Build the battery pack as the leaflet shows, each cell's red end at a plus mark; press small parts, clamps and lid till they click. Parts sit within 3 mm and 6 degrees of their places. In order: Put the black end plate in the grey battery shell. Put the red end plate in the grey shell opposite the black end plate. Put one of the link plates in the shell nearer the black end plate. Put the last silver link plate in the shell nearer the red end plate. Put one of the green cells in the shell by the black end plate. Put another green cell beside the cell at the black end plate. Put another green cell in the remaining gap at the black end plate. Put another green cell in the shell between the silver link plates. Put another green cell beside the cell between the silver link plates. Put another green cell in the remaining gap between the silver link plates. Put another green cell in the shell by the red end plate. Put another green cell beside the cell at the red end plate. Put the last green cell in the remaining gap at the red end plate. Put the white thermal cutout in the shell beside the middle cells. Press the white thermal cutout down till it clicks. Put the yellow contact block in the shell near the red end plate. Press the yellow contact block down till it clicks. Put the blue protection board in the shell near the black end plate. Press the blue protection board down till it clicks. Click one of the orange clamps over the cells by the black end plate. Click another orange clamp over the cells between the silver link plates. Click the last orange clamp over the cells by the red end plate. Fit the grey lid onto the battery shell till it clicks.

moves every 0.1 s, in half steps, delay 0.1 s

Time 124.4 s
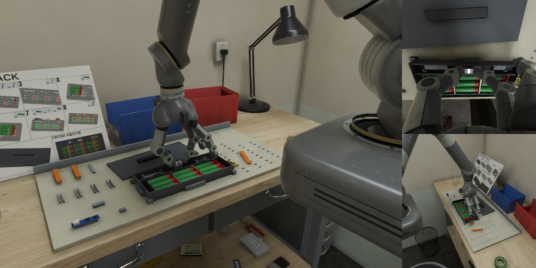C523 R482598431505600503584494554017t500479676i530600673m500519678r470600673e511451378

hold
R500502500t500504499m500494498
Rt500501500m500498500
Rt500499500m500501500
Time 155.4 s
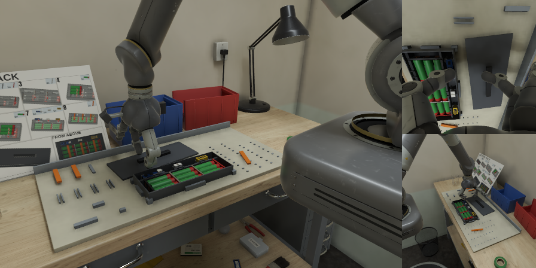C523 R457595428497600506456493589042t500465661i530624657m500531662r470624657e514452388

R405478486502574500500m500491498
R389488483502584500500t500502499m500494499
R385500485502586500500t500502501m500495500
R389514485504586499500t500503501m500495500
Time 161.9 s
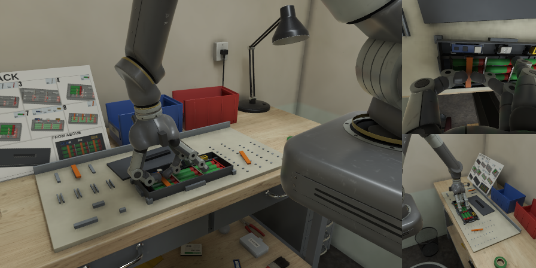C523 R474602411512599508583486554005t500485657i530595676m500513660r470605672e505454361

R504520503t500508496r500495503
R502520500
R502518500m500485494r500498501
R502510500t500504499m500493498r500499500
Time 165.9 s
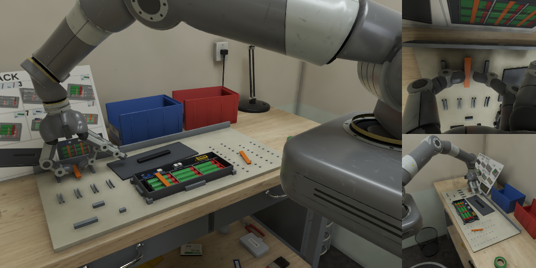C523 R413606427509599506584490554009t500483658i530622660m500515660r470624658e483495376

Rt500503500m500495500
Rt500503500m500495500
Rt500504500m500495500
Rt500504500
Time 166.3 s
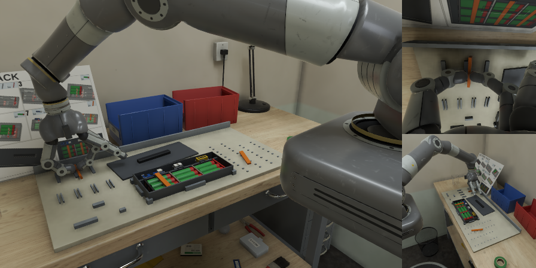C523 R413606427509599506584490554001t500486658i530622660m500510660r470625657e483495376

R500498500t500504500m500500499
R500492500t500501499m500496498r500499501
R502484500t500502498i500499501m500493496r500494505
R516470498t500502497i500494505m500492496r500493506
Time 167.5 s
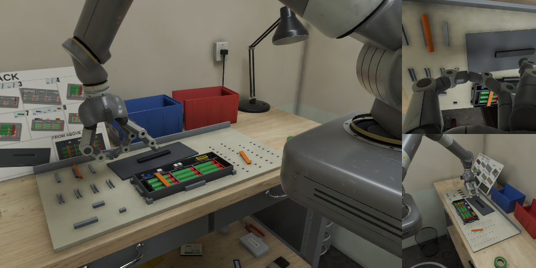C523 R444594425510599507584488553000t500488657i530607671m500507660r470606670e496466368

R607502490503500496500i500503498r500503498
R608506492503500496500i500504497r500505497
R606512492501500494500i500504498r500505497
R600518491i500503498
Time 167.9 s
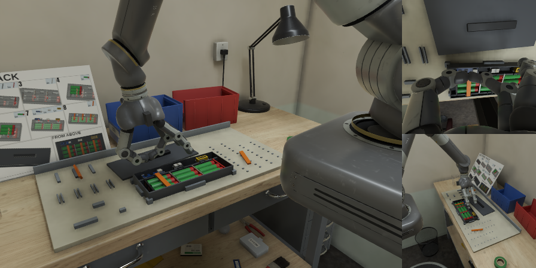C523 R468595423512599509583486553000t500487657i530607670m500507660r470606670e505455365

R592520492501500496500
R572514495i500501499r500501499
R545510497
R521506497500500498500
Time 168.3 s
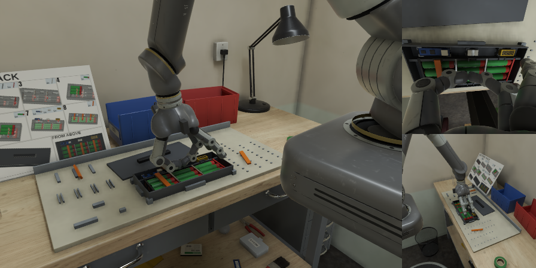C523 R488599421514599509583484553000t500487657i530610668m500507660r470609668e510450367

hold
Rr500501500
hold
R498498502i500501500m500498499
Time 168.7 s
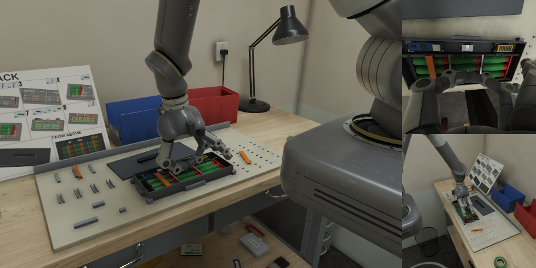C523 R490599421514599509583483553000t500487657i530610668m500507660r470611668e510450366

R482496501t500498500i500504498m500502499r500503498
R461492504500500502500t500493500i500510493m500509500r500509493
R428488507497502504500t500490501i500512490m500514501r500513490
R400484509497502506500i500510491m500512501r500511491
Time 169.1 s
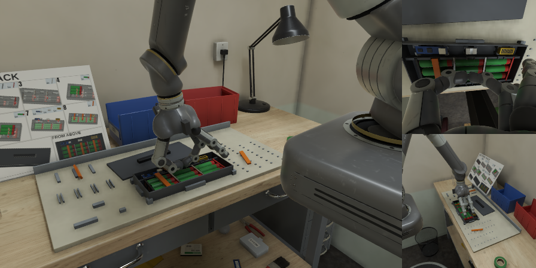C523 R484598421513599509583484553005t500484657i530616664m500512659r470616664e508452366

R383484511497500506500
R375486511495500505500
R375492513495502507500t500499500r500503497
R377500514497502508500i500501500
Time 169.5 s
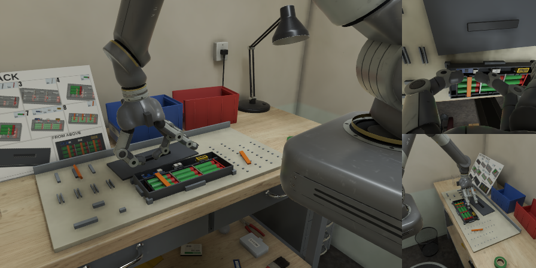C523 R461595423511599506584488553020t500477658i530624657m500521660r470621660e502458367

R377510512497502508500
R377520512497502508500
R381526514497500510500
R389530512497500510500r500504496
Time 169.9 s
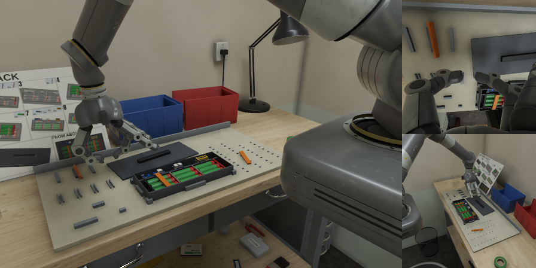C523 R433597426507600503585492552021t500477658i530625656m500521660r470622660e492473371

R418524510497500508500
R448516506
R477506505
R494500501
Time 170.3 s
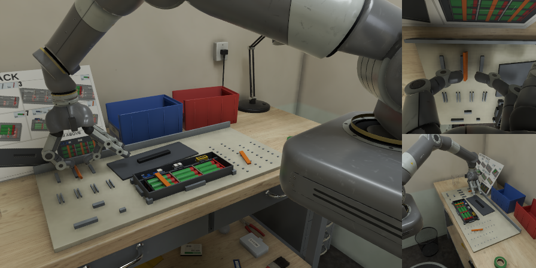C523 R415602428504600501585496552021t500477658i530625657m500521660r470622659e486488377

hold
hold
R500506500
R500512500500498502500
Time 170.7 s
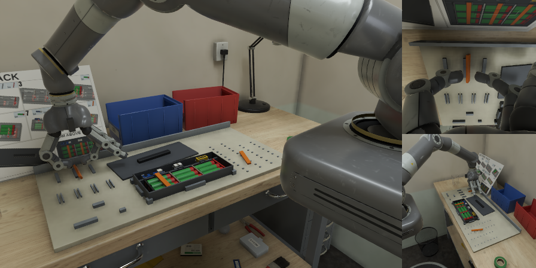C523 R414602428502600501585497552021t500477658i530625657m500521660r470622660e486489378

R500518500500496502500
R500518500
R500516500
R500510500
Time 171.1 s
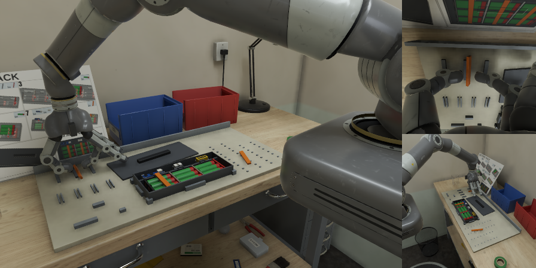C523 R413606427502600501585498553021t500477658i530625657m500521660r470622660e485491378

R500504500
hold
Rt500504500m500496500r500503497
Rt500505500m500495500
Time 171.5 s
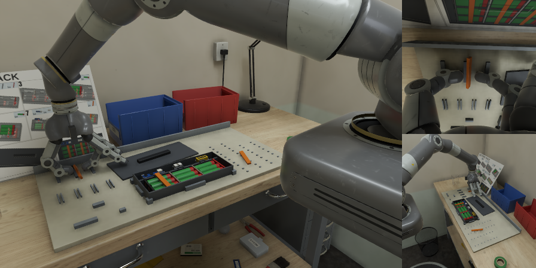C523 R413607427501600501585498553020t500477658i530625657m500521660r470622660e485491378

Rm500495500
Rt500504500m500495500
Rt500498500m500495500
Rm500495500
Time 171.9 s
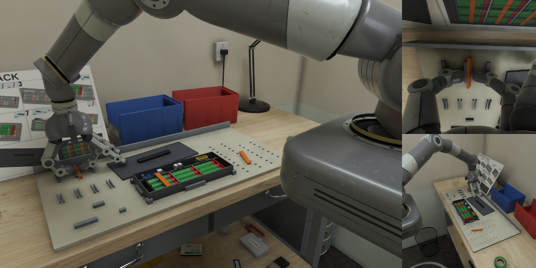C523 R413607427501600501585498553011t500481658i530625657m500514660r470621660e485491378

Rm500495500
Rm500495500
Rt500501500m500498500
Rt500504499i500499501m500497498r500502498
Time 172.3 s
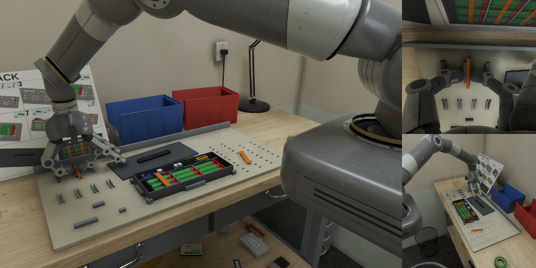C523 R414607428501600501585498553008t500478658i530625657m500510661r470621660e485491378

R500500500t500505498i500494505m500496497r500498501
Ri500491507r500495504
Rt500505498i500492507m500495497r500495504
Ri500492506r500495504
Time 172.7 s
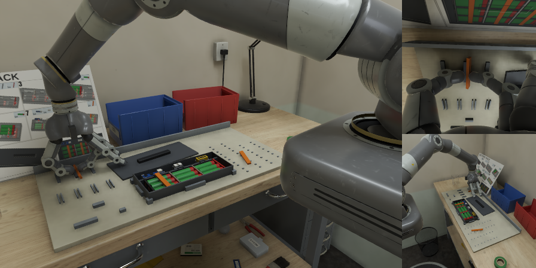C523 R414607428502600501584498553007t500480659i530617663m500510660r470617664e485491378

Ri500492506r500495504
hold
Ri500494504
Rm500496498r500495503
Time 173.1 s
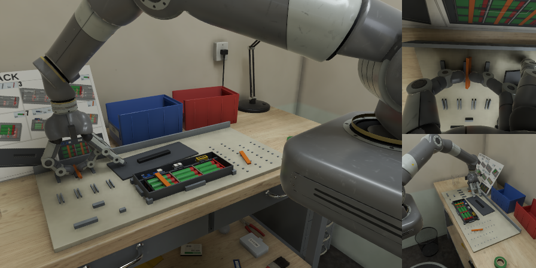C523 R414607428502600501584497554007t500480659i530609669m500510660r470616665e485491378

Ri500497502
Ri500497502
Rr500492505
Ri500498501
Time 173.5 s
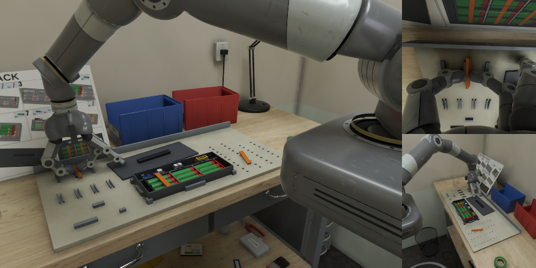C523 R414607428502600501584497554007t500480659i530608670m500510660r470615665e485491378

Rr500492505
Rr500492505
Rt500505497i500497501r500492505
Ri500497502m500496499r500492505
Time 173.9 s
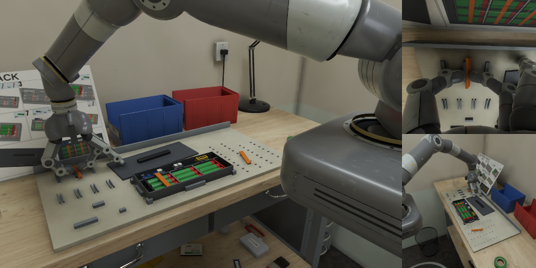C523 R414606428503600502584497554006t500480659i530606671m500509660r470613666e485492378

Ri500496502r500492505
Ri500495503r500492505
Ri500497502r500492505
R500498500i500496502r500492505
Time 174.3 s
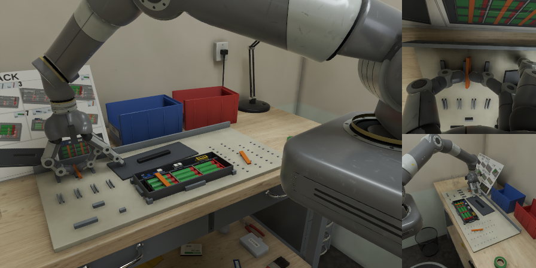C523 R414606428503600502584497554006t500480659i530605671m500509660r470613666e485492378

R500494500i500497501
R500484500t500505498i500498501m500495497r500492505
R498474498i500498501r500492505
R498460490500500498500t500502500i500498501m500497499r500493504
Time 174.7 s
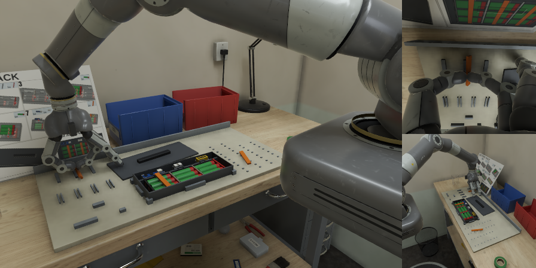C523 R414604428502600501585498553000t500484656i530602673m500506658r470606671e485490378

R497458479505500493500t500502500
R492486462508500485500t500501500i500502499m500499500r500501500
R489520450511500481500i500506497m500499500r500505497
R488534456511500483500t500501500i500507496r500507496
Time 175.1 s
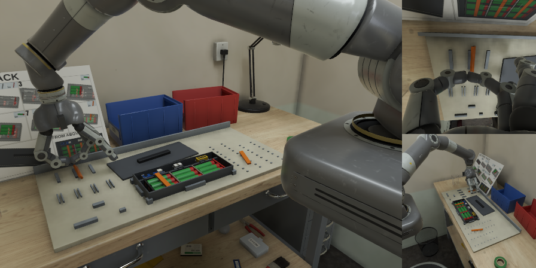C523 R412600420511599506584487553000t500485657i530603673m500505659r470603672e483492371

R492524471508498489500i500506496r500506496
R500512488503498494500i500505497m500498499
Rr500503498
Rt500502500
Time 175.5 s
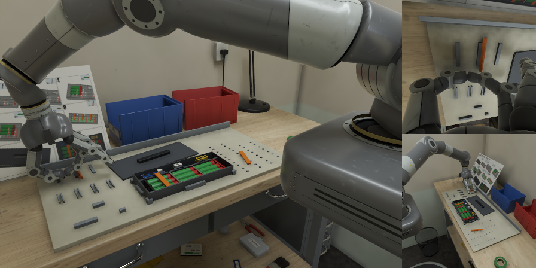C523 R411603416516598510583481553000t500485657i530610669m500506659r470609669e482497368

R500500500
R502500500i500500499
R507498505500498502500t500499500i500504497m500502500r500504497
R517498511497496504500t500496500i500511492m500508500r500511492
R524498516497494506500t500495500i500514490m500512500r500513490
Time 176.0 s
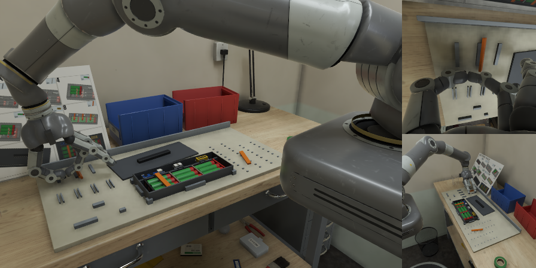C523 R412603417516598510582481554000t500485657i530610668m500506659r470610668e482496368

R528500518497492506500i500511491m500510501
R522500513497492506500r500506495
R515504510497494504500t500498500
R509510507498498502500i500504496
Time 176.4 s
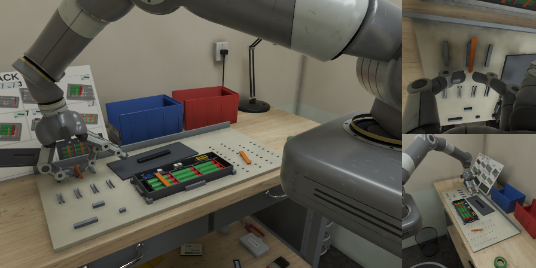C523 R417603420511599508580486558013t500481657i530622659m500517660r470623658e484488369

R504512503i500505496
R502514500
R500512500
R500508500i500501499
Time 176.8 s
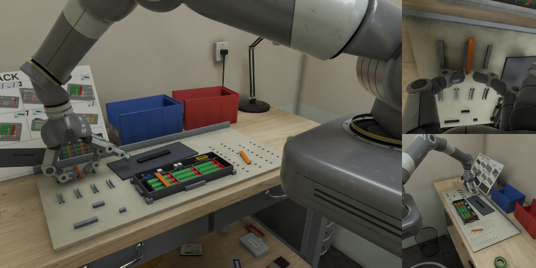C523 R418606421510599507580487559014t500480657i530624658m500518660r470624657e484489370

R500506500
hold
hold
Rt500504501m500496500
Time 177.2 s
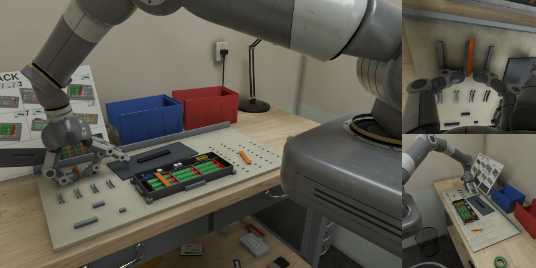C523 R418607421510599507580487559014t500480657i530625657m500518660r470624657e484490370

Rt500505501m500495500
Rt500505500m500495500
Rt500504500m500495500
Rt500504500m500495500
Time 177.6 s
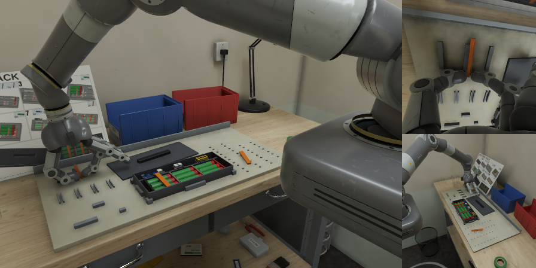C523 R418607421510599507580487559005t500484658i530625657m500513660r470624657e484490370

Rt500504500m500495500
Rt500500499i500499501m500498498
Ri500496504m500497497r500495504
Ri500494505r500494505
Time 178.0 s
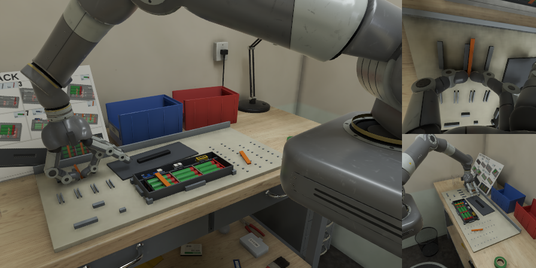C523 R418607421510599507580487559002t500485658i530624657m500511660r470623658e484490370

R502500498t500502499i500494505m500496498r500493506
R505500497i500496503m500496499r500494505
R509500493500502500500r500493505
R514500490500504500500
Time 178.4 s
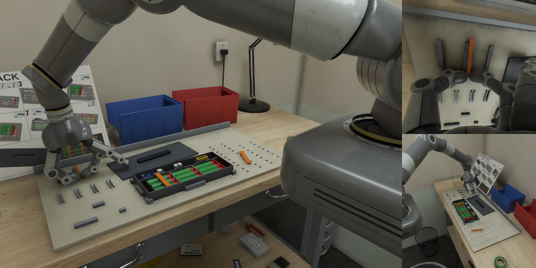C523 R419607420510599507580487559001t500485658i530614666m500510660r470615665e484489369

R520500487500504500500i500503498r500496503
R522500487500506500500
R522500489500506500500
R522500491500506500500
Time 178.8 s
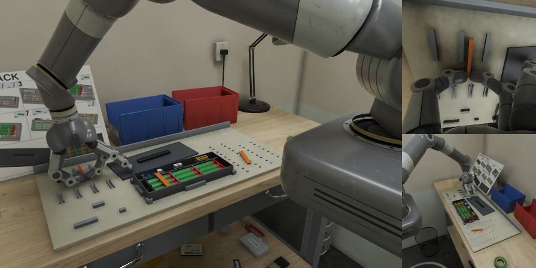C523 R423607418510599507582488556001t500485658i530615665m500510660r470612667e485485367

R515500494
R509500495500502498500m500498499r500499500
R505500497t500501500i500501500m500499500r500499500
Rt500499500i500499500m500501500r500501500
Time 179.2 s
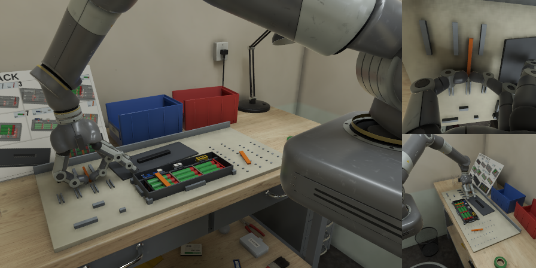C523 R426607416511599507583487554002t500485658i530616665m500510660r470610668e486483365

Rt500497500i500499500m500502500
Rt500496500m500504500
Rt500495500i500501500m500505500
Rt500491500i500505496m500511500r500505496
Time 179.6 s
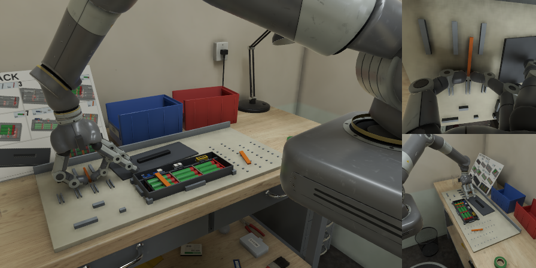C523 R426607416511599507583487554007t500483658i530615665m500513661r470612667e486483365

Rt500493500i500507495r500509493
Ri500506495r500510492
Ri500505496m500502500r500507494
Ri500505496r500505496
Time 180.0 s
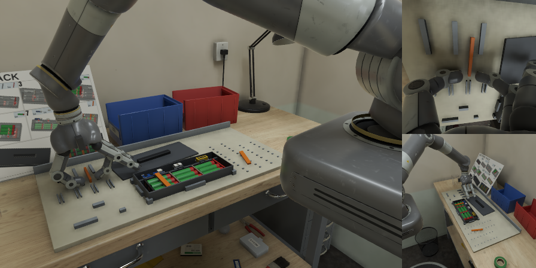C523 R426607416511599507583487554024t500476658i530621660m500523661r470622660e486483365

Ri500503497
Ri500503497
Ri500503497
Ri500504496r500501499
hold
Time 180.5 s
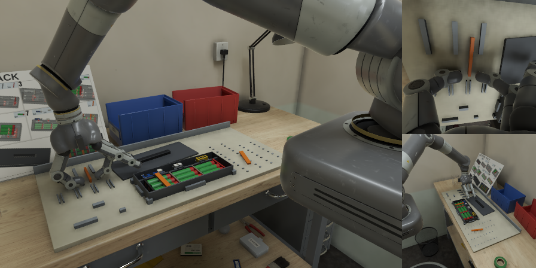C523 R426607416511599507583487554024t500475658i530621660m500523661r470624657e486483365

Ri500505496
R500500502i500503497
R495498507i500503497
R492496515i500501499
R487498520
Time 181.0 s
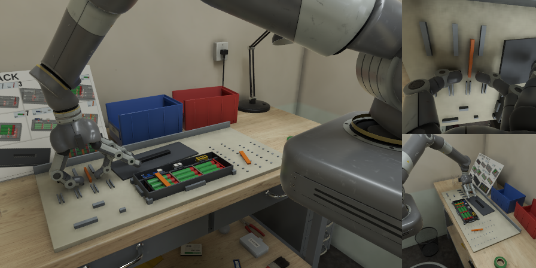C523 R425607417511599507583487554024t500475658i530624657m500523661r470625657e486483366

R487500522
R485500516
R487500506
R492500499
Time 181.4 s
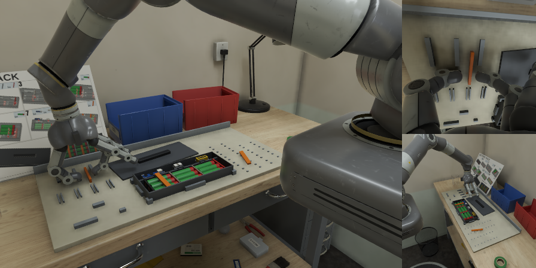C523 R422607421511599507583487554024t500475658i530625657m500523661r470625657e485487369

R492500497500500502500
R493500495
R493500495
R493498495
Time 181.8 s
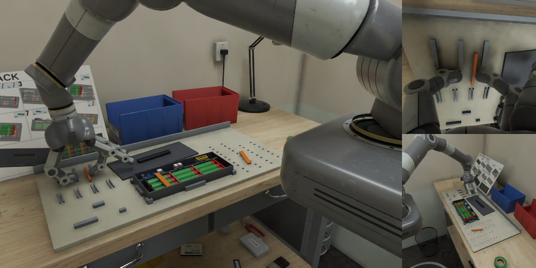C523 R420607420511599507583487554024t500475658i530625657m500523661r470625657e484488369

hold
R505498505
R513498508
R511498508
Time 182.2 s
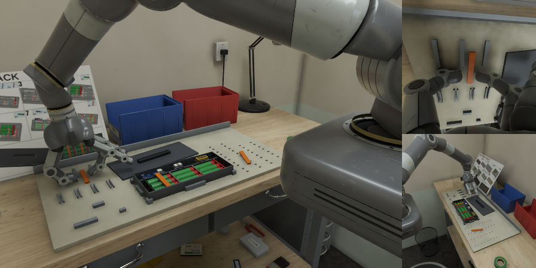C523 R421607421510599507583488554024t500475658i530625657m500523661r470625657e485487369

R506500503
hold
hold
hold
R500500502500502498500t500504500m500496499
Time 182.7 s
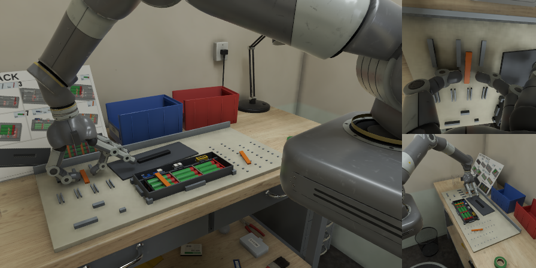C523 R422607421510599507583488554024t500475658i530625657m500523661r470625657e485487369

R497502504503504496500t500502499i500498501m500497498r500499501
R497504506503504496500t500503500i500499500m500497500r500500499
Rt500501499i500499501m500498499r500499501
R500500502500502498500t500502499i500497503m500496499r500494505
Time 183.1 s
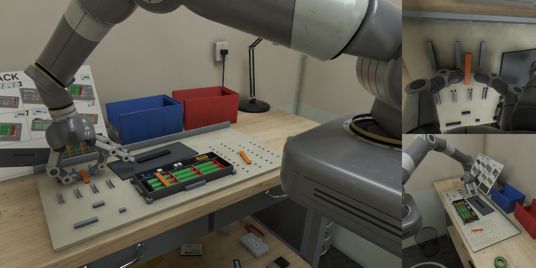C523 R421607422513599508584485552019t500477658i530623658m500520660r470624658e484489369

Rt500499500i500501500m500499500r500501500
Rt500501500i500497502m500497499r500497502
Rt500500501i500502498m500500501r500503497
Rt500502499i500497502m500497499r500497502
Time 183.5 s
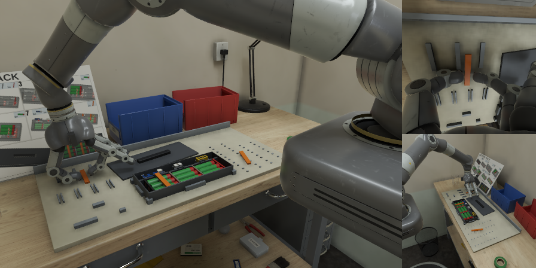C523 R421607422514599508585484551016t500478657i530623658m500517659r470622659e484490369

Rt500505500i500503497m500496501r500503497
Ri500502498
Rt500504501m500496501
Rt500504501m500496501
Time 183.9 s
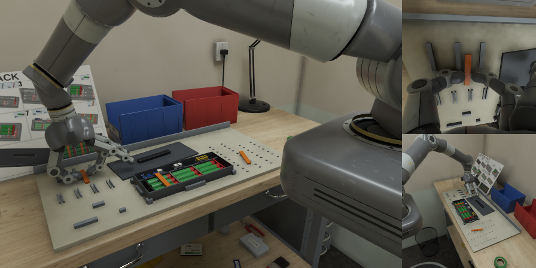C523 R421607422514599508585485551008t500482657i530624657m500513660r470624657e484490369

Rt500504500m500495500r500501500
Rt500504500m500495500
Rt500501499i500500501m500497498r500499501
Rt500502498i500496503m500495496r500495505
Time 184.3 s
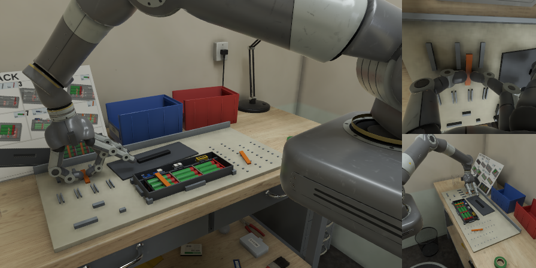C523 R421607422514599508585485551004t500484659i530624657m500512661r470626656e484490369

Ri500493506r500492506
R500498500t500504498i500493506m500493497r500493506
R500492500i500492506r500492506
R500486500i500492506m500494497r500492506
